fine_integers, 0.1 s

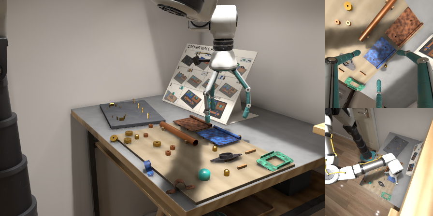R 538 -422 99, 4 -1 -100, 100 -4 5, 127, tips 0 -71 199, 60 34 200, -60 35 200. Base. Camera -273 -927 406, 69 66 -29, 69 -73 -1
53804,-42159,9875,22423,21446,394,12697,0,-7095,19949,6000,3437,20016,-6032,3463,20017,0,0,0

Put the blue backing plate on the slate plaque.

55853,-40899,6116,24463,18919,590,13317,0,-7312,19923,6310,3625,19968,-6351,3627,19969,-10,5,0
